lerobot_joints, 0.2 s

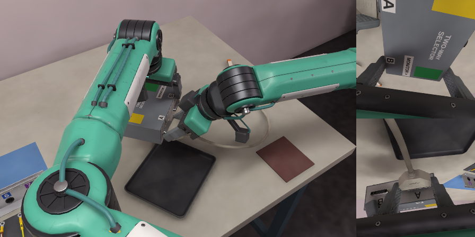R joints 77 6 -85 85 -130 63 -136, 662 170 118, 49 40 -78, -64 77 -1, 53. L joints 86 29 -87 69 90 -70 -6, 778 155 134, 23 -26 -94, 71 70 -2, 100. Torso joints 647. Camera 205 419 711, 59 -33 -74, -49 -87 0
{"right_j1.pos": 77.1, "right_j2.pos": 6.0, "right_j3.pos": -84.6, "right_j4.pos": 85.1, "right_j5.pos": -129.8, "right_j6.pos": 63.2, "right_j7.pos": -135.6, "right_grip.pos": 48, "left_j1.pos": 86.4, "left_j2.pos": 29.4, "left_j3.pos": -87.1, "left_j4.pos": 69.2, "left_j5.pos": 89.7, "left_j6.pos": -70.0, "left_j7.pos": -5.8, "left_grip.pos": 91, "t1.pos": 647.0}

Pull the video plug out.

{"right_j1.pos": 77.5, "right_j2.pos": 7.2, "right_j3.pos": -84.7, "right_j4.pos": 85.8, "right_j5.pos": -126.5, "right_j6.pos": 62.2, "right_j7.pos": -140.6, "right_grip.pos": 39, "left_j1.pos": 86.7, "left_j2.pos": 29.3, "left_j3.pos": -87.3, "left_j4.pos": 68.8, "left_j5.pos": 89.4, "left_j6.pos": -70.3, "left_j7.pos": -7.0, "left_grip.pos": 82, "t1.pos": 647.2}
